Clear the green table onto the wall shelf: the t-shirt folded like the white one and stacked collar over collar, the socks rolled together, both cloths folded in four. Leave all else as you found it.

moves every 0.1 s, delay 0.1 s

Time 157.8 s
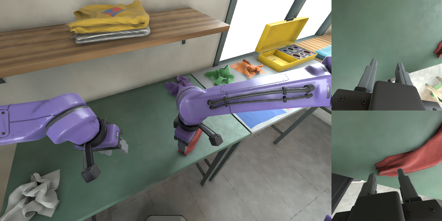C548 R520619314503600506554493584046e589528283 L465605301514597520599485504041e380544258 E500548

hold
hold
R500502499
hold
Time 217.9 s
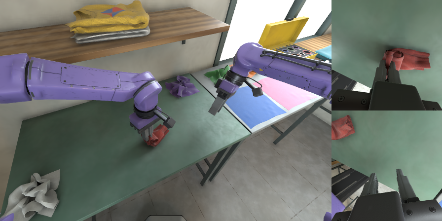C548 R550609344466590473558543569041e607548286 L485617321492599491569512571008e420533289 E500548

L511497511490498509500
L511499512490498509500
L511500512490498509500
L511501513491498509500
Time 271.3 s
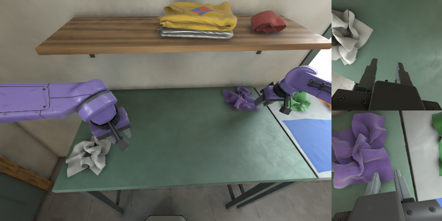C548 R613624370499593537600500503031e626559268 L464608314501598519590491543040e392532266 E500548

R500519503
R500514502
R500510501
R500508500500500500497
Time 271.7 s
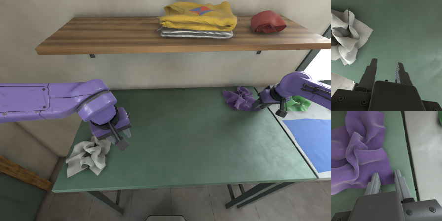C548 R614629371499593538600500503031e626560270 L464608314501598519590491543040e392532266 E500548

R500506500
R501505500
R501504500
hold
hold
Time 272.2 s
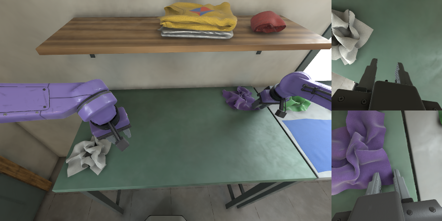C548 R613629371498592538600501503028e626560270 L464608314501598519590491543040e392532266 E500548

hold
R501504500499500499490
R501504500499500499490
R501503500499500500497
hold
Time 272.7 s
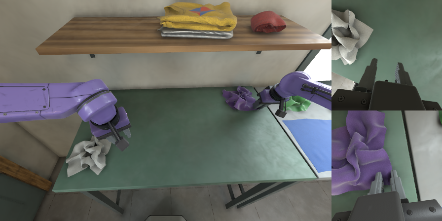C548 R613629371499593538600500503016e626559270 L464608314501598520590491543040e392532266 E500548

R501504500500500500500
hold
R501503500500500499492
R501503500500500499492
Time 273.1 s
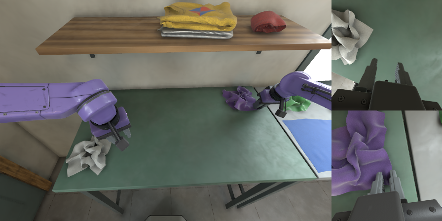C548 R613629371498593538600500503006e626560270 L464608314501598520590491543040e392532266 E500548

R501504500500500500495
hold
R501504500499500500500
hold
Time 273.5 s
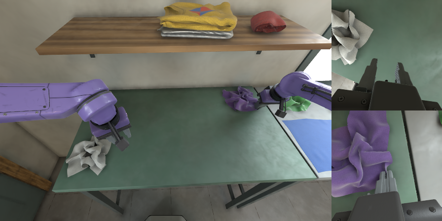C548 R613629371498592538600500503002e626560270 L464608314501598520590491543040e392532266 E500548

hold
hold
R501496496
R501489491499501500500
R501486483498504501500
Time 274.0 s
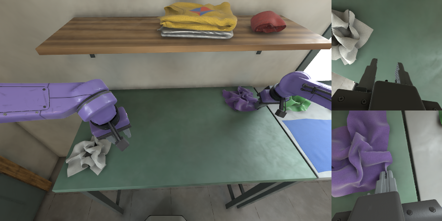C548 R613629371499593538600500503002e626559270 L464608314501598519590491543040e392532266 E500548

R499486475497509503500
R498490465496514505500
R497493457495518506500
R497496452494520507500
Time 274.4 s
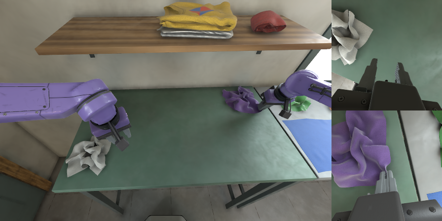C548 R613625363499594535600503493002e630559261 L464608314501598519590491543040e392532266 E500548

R496497451493520507500
R494498453493520507500
R492499456492520507500
R488500459492521507500
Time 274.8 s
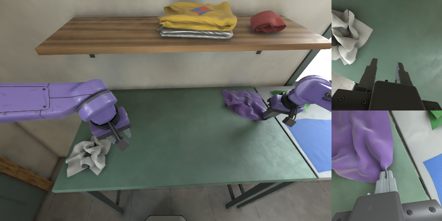C548 R612623348499596529596509472002e634565250 L464608314501598519590491543040e392532266 E500548

R483501461492521508500
R478501463492521508500
R473500464492521508500
R468500467492520507500
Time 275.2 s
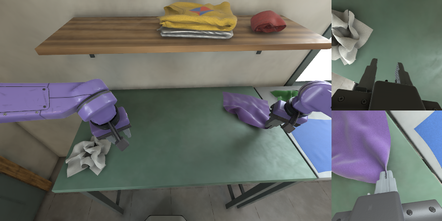C548 R607624336497597522586514451002e636571244 L464608314501598519590491543040e392532266 E500548

R465500470492520507500
R462500474492520507500
R460500478492520507500
R455500481492520507500
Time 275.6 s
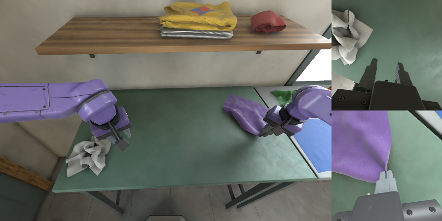C548 R596624327494599515572515433002e636572243 L464608314501598519590491543040e392532266 E500548

R450500483493520506500e497480514
R445500484493520506500
R441500485494520506500
R438500487494519506500
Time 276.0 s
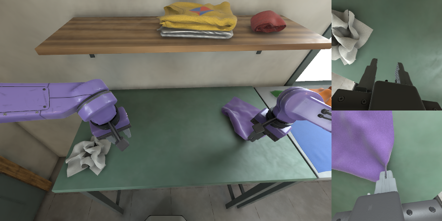C548 R581624322491599509555513418002e634564249 L464608314501598519590491543040e392532266 E500548

R436500489494519506500
R437500490494517505500
R438500492495515505500e473464537
R439500492495512504500e470468538
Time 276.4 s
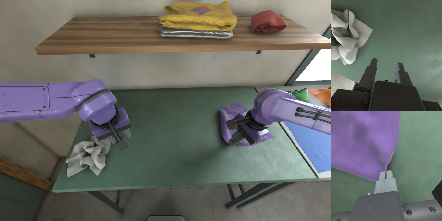C548 R564624319488599506539510408002e630554257 L464608314501598519590491543040e392532266 E500548

R439501493496510504500e467471538
R439501494496509503500e463473538
R439502494496508503500e460476537
R439502495496508503500e456476535
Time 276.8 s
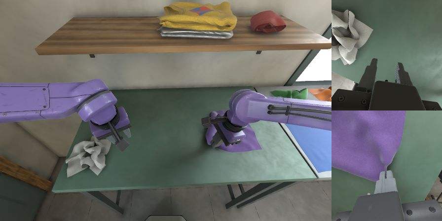C548 R546624316485599502527506404002e619544269 L464608314501598519590491543040e392532266 E500548

R439502496497508503500e449472531
R443504497498506503500e444469526
R448505498499504502500e442469520
R457506499e448474514
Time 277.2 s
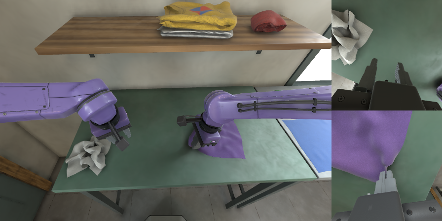C549 R525625314483599499518502402002e599533281 L464608314501598519590491543040e392532265 E500548

R466507500e456480509
R479505501e470488505
R489503501500500501500
hold
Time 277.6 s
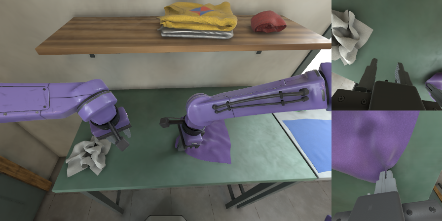C548 R515627314483599499517502401002e588528283 L464608314501598519590491543040e392532266 E500548

hold
hold
hold
R499498500500500500522
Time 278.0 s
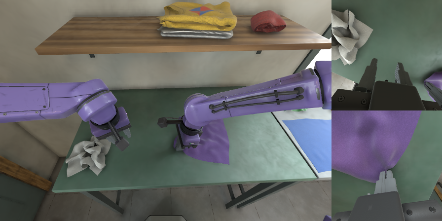C548 R515627314482598499517502401002e588528283 L464608314501598519590491543040e392532266 E500548

R499497500501500500500e494494496
R499496500
R499497500
R499493500
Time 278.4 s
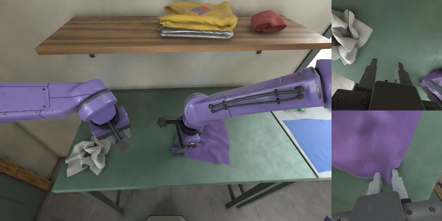C548 R514626314482598500517503401024e587526282 L464608314501598519590491543040e392532265 E500548

R500488500e498492493
R501486500e498490491
R502485500e498489489
R503479500500498500500e500488485
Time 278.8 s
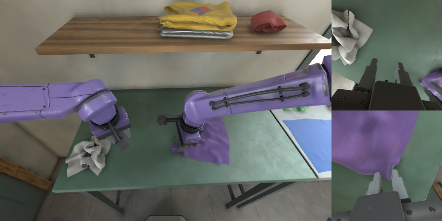C548 R515623314482598500517503401024e586524280 L464608314501598519590491543040e392532266 E500548

R506472500501495499500e506489483
R510470499502489499500
R515473497503483499500
R522479495504479499500
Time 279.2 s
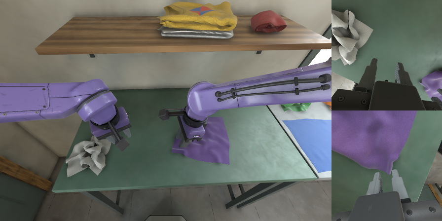C548 R517614314483599500526505403024e590521275 L464608314501598519590491543040e392532266 E500548

R528483494505477498500
R534486493505477498500
R537488491505476498500e540514480
R540489490504476498500e543518478
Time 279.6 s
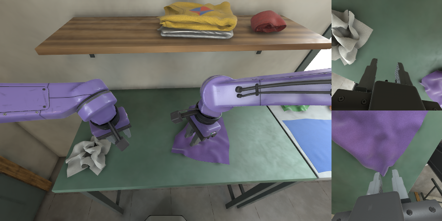C548 R527609312484599501549509413024e601523269 L464608314501598519590491543040e392532265 E500548

R541491490504476498503e543522477
R541494490504476498500e541524476
R539496490505477498500e539526476
R536498491505477498500e537532480
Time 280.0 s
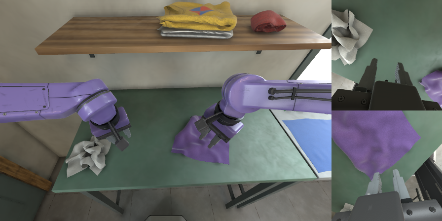C548 R539607309485599502569513429027e614530262 L464608314501598519590491543040e392532265 E500548

R533499491505477498500e535537482
R531500492505476498500e532539483
R530501493505476498500e529540483
R529501493504476498500e526541484
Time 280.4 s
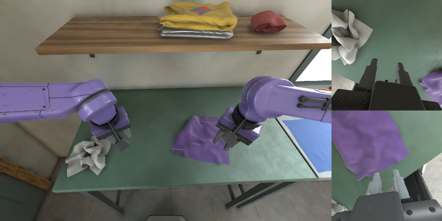C549 R549606307485599504585515449027e625542256 L464608314501598519590491543040e392532265 E500548

R528501493504477497500e524542484
R528501493505477497500e520543484
R527501493505477498500e518543482
R527502493505476498500e515541480
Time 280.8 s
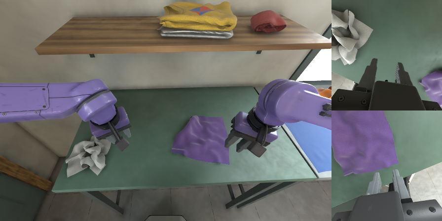C549 R556606305486599506594515470027e631552252 L464608314501598519590491543040e392532265 E500548

R527502492505476498500
R526503493504477498500
R524503493504478498500
R520503494504481498500
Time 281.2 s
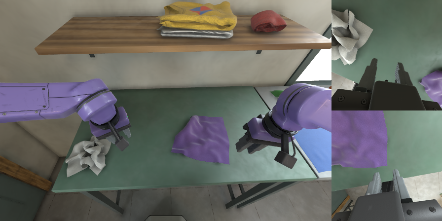C548 R565607302485599508599515498027e636568244 L464608314501598519590491543040e392532265 E500548

R516503495503484498500
hold
R506501498
R502500499
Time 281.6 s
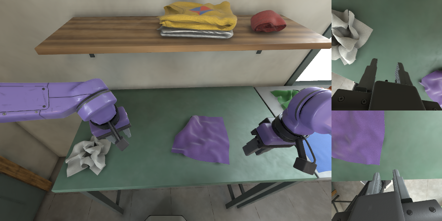C548 R569608301485599508598514512027e636574241 L464608314501598519590491543040e392532265 E500548

hold
hold
R498500501500495500500 L506500500499497499500
R496501501501490499500 L513500500498493498497
R494502502501484499500 L522500500497488497500
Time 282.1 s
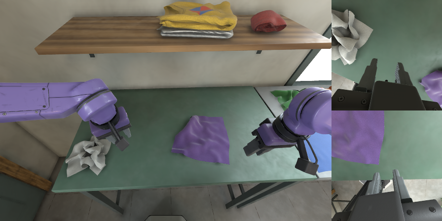C548 R569607301485599508598513515027e636574241 L465608314501598519589491544040e393532267 E500548

R493503502502480499500 L528501500496484496497
R491504502502477499500 L532502500496482495500
R491505502502476499500 L533503500495481494500
R490506502502475498500 L534503499495480494500
